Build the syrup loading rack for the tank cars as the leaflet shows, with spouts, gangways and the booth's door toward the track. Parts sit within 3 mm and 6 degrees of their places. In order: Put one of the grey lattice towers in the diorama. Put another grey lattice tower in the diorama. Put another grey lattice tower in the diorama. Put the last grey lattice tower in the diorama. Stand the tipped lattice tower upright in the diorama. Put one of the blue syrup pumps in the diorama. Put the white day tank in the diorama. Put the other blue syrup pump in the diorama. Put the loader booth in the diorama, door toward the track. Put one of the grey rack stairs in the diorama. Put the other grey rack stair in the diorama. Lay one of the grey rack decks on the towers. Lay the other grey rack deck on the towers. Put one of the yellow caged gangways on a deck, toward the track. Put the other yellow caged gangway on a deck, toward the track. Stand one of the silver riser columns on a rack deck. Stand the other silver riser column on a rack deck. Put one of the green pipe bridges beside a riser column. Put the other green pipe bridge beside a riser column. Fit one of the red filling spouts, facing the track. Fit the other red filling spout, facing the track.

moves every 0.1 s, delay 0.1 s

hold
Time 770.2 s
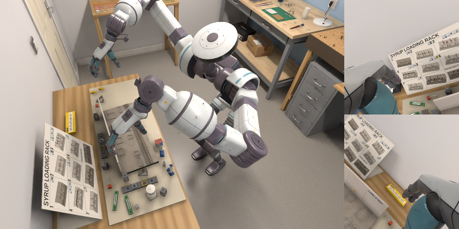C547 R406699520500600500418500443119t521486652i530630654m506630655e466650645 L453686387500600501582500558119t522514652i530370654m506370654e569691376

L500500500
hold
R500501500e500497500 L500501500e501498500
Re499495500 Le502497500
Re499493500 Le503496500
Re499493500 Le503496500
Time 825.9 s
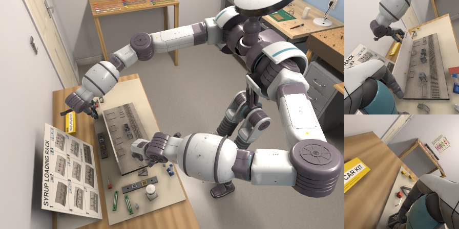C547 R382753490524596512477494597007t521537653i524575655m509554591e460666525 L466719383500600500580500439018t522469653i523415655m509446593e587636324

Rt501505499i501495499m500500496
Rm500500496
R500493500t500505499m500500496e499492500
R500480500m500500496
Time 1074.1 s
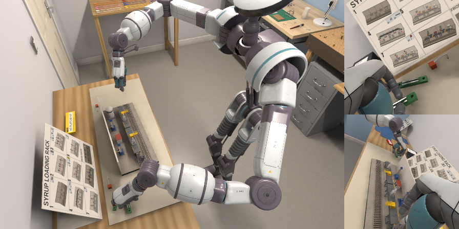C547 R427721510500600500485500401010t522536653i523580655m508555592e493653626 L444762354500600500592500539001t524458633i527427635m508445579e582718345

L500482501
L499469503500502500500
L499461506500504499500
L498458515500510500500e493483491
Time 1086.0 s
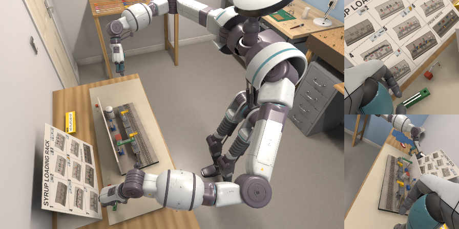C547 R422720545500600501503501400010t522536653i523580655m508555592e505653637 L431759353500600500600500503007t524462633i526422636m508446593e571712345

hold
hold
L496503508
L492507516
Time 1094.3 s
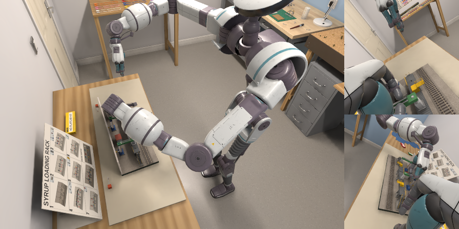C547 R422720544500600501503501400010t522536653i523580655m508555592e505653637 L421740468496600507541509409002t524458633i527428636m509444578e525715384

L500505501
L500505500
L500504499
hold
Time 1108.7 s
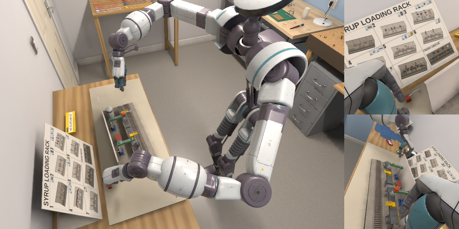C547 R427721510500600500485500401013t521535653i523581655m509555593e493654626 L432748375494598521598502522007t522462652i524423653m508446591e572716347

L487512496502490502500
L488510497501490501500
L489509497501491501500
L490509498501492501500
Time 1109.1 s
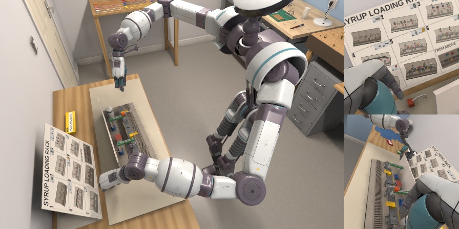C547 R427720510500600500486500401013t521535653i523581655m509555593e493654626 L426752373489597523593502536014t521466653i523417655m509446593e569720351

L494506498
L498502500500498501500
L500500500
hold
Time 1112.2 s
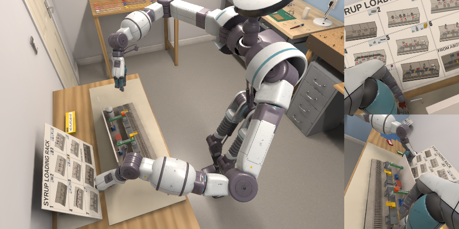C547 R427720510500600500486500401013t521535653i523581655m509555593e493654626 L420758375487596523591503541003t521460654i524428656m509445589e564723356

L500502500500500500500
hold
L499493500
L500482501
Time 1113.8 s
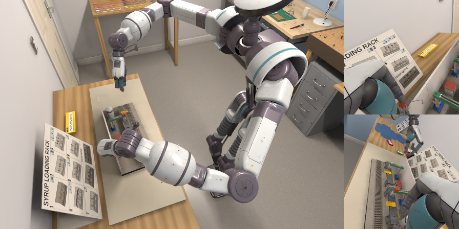C547 R427721510500600500486500401013t521535653i523581655m509555593e493654626 L431725398502597525598503479003t521460654i524428656m509445586e558710349

L515505538501530499500
L514506536501528499500
L513507533501526499500
L512507530501523499500
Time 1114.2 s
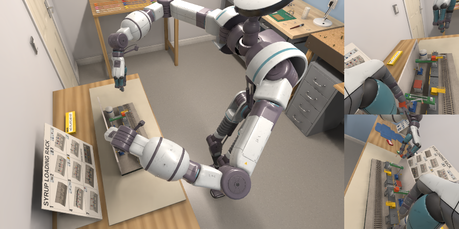C547 R427721510500600500486500401013t521535653i523581655m509555593e493654626 L438727413512597522581503442003t521460653i524428656m509445585e552711354

L510506527501521499500
L509506524500519499500
L508506521500516499500
L507508518500513499500
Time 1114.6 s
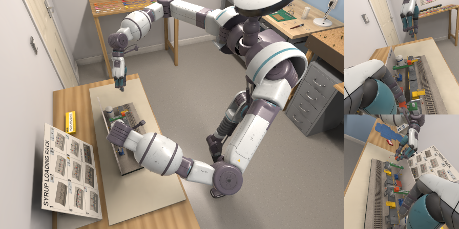C547 R427721510500600500486500401013t521535653i523581655m509555593e493654626 L443729424519597517561502420003t521460653i524428656m509445585e546712359

L505507513501509499500
Lt501495499
L501501501500502500500
hold
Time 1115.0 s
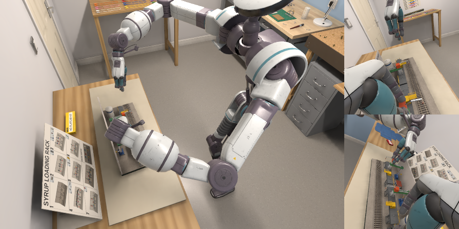C547 R427721510500600500486500401013t521535653i523581655m509555593e493654626 L445732429521597515550502413003t521460653i524428656m509445585e544713361

L501500500500500500500
L500500500
L500501499
L500502499501501500500
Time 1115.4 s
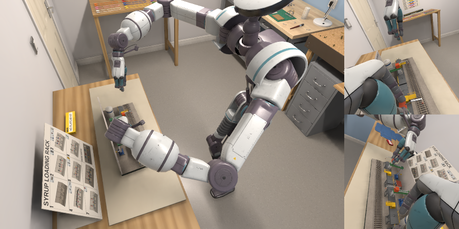C547 R427721510500600500486500401013t521535653i523581655m509555593e493654626 L445732429521597515549502413003t521460653i524428656m509445585e544713361

L501503499
hold
L500503500
L499503501
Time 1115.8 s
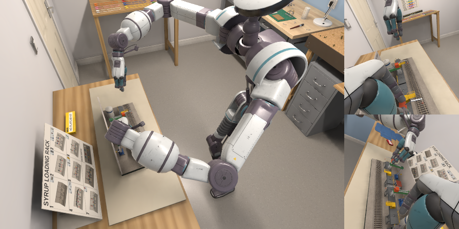C547 R427721510500600500486500401013t521535653i523581655m509555593e493654626 L445733429521596515548503413003t521460653i524428656m509445585e544713362

L499505501
L500505500
L500504500
L500502500
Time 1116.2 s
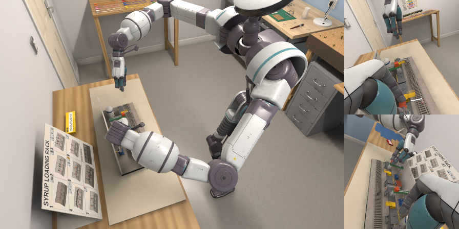C547 R427721510500600500486500401013t521535653i523581655m509555593e493654626 L445735429522596515548503412003t521460653i524428656m509445585e544714362

hold
hold
Rt500498500i500503500 L500502500t501496500i500504499
Rt500494500i499507500 L500504500t500499500i500501500
Rt500491500i499510500 Lt500500499i500499500
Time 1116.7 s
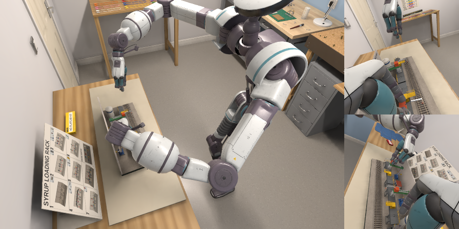C547 R427721510500600500486500401013t521534653i523581655m509555593e493654626 L445735429521596515548503413003t521460654i524428656m509445585e544714362

Rt500489500i498511500 Lt500501500
Rt500489500i499511500 Lt500501500i500499500
Rt500489500i499511500 L500499500t500501500i500499500
Rt500489500i500511500 L501491500t500503500i500497500
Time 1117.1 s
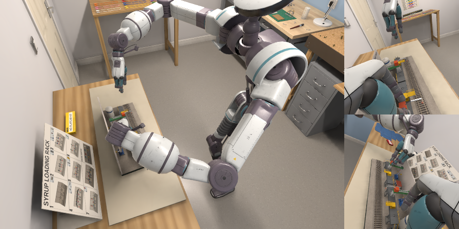C547 R427721510500600500486500401032t521522653i522594655m509555593e493654626 L445736429521596515548503413005t521462654i524426656m509445585e544715362

Rt500488500i500511500 L504481499499500500500t500506499i499492499m500500502
Rt500488500i500510500 L513475498498500502500t500508500i498490499m500500503
Rt500489500i500510500 L525475498497500505500t500510500i498489499
Rt500489500i500510500 L540479496495500507500t501511500i499490500m500500503
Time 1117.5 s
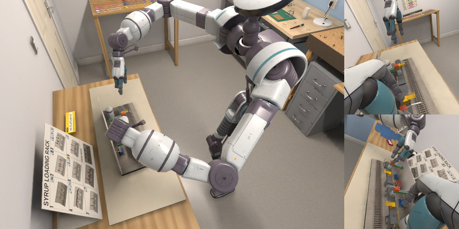C547 R427721510500600500486500401053t521508653i521608655m509555593e493654626 L447730429520597514548502412014t521467653i523419655m509445587e545713360

Rt500489500i500511500 L549481495494500508500t501511500i499490500m500500503
Rt500491500i500508500 L553482494494500509500t500511500i499489500e545492469
L551482494495500508500t500511500i499489500m500500503
L543478495495500507500t500511500i500489500m500500503
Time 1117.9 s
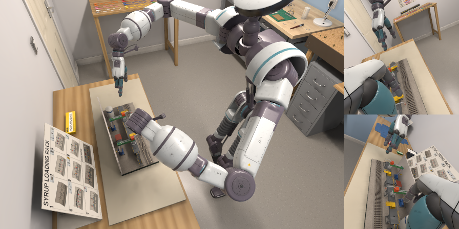C547 R427721510500600500486500401074t521494653i521622655m509555593e493654626 L464722427509599506548501412034t522480653i522406655m509446590e559711349

L534474496496500505500t500511500i500489500
L522470498498500503500t500511500i500489500
L511469499t500512500i500489500
L504471500500500500500t500512500i500490500
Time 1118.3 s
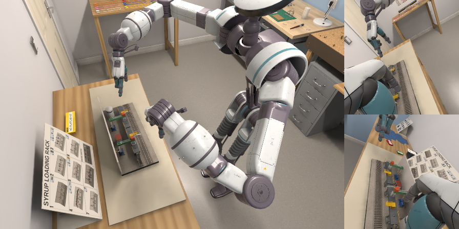C547 R427721510500600500486500401076t521492653i521623655m509555593e493654626 L478712424500600500549500413055t521494653i521392655m509446593e570705341

L500475499t500511500i500490500
L500485500i500492500
hold
L500500500t500499500
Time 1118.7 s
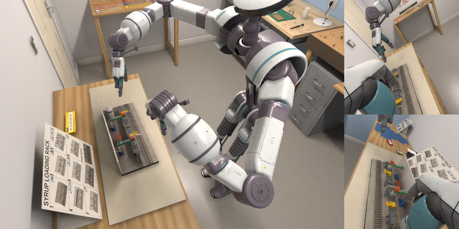C547 R427721510500600500486500401076t521492653i521623655m509555593e493654626 L479702424499600500549501413077t521509653i521377655m509446593e567701340

hold
hold
hold
hold
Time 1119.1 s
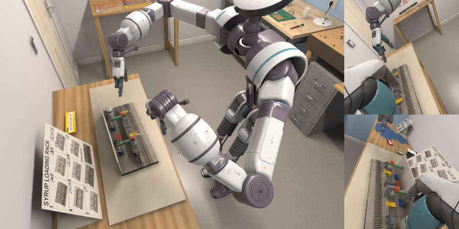C547 R427721510500600500486500401076t521492653i521623655m509555593e493654626 L479702424500600500549501413075t521507653i521379655m509446593e567701340

hold
hold
hold
hold
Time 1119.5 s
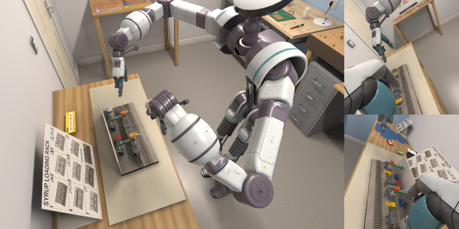C547 R427721510500600500486500401076t521492653i521623655m509555593e493654626 L479702424500600500549501413075t521507653i521379655m509446593e567701340

hold
hold
hold
hold
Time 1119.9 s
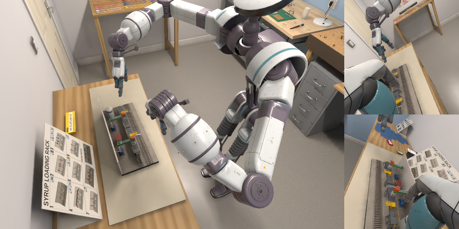C547 R427721510500600500486500401076t521492653i521623655m509555593e493654626 L479702424500600500549501413075t521507653i521379655m509446593e567701340

done
